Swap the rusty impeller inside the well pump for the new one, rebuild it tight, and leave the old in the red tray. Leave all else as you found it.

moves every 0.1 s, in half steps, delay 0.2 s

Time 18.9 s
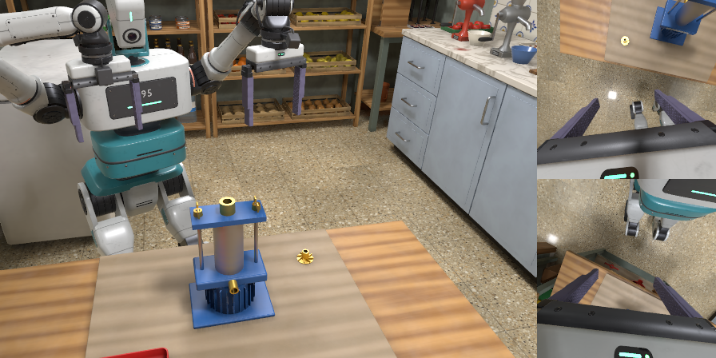C530 R410611498500600500584500554128e336557494 L507603507500600500416500446128e497556578

hold
R500496500 L500496500
R500486500e500486500 L500486500e500486500
R500470500e500470500 L500472500e500468500
R500458500e500460500 L500458500e500460500
R500450500e502456501 L500450500e497458496
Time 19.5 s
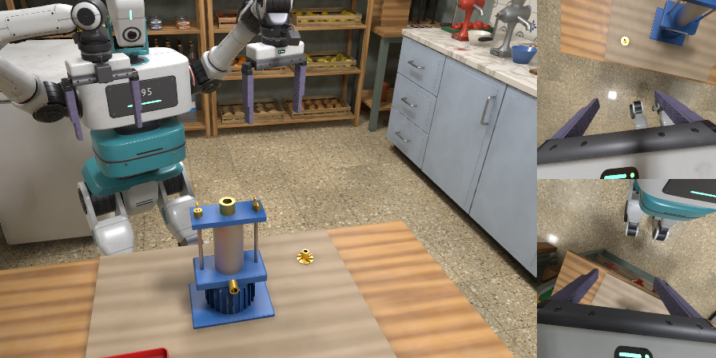C530 R410608498500600500584500554128e336556494 L507600507500600500416500446128e497555578

R500452500e502456501 L500452500e497458496
R500456500e502458501 L500454500e498458499
R500458500e500458500 L500458500e500460500
R500460500e500460500 L500462500e500460500
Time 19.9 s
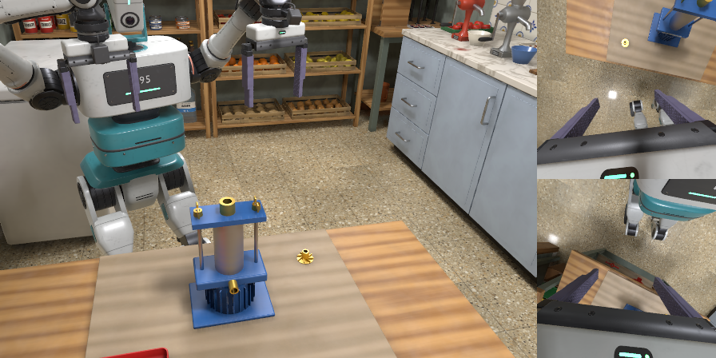C530 R410598498500600500584500554128e336547494 L507590507500600500416500446128e496546578

R500462500e500462500 L500464500e502460501
R500462500e500460500 L500460500e500460500
R500462500e500460500 L500460500e500460500
R500462500e500460500 L500462500e500460500
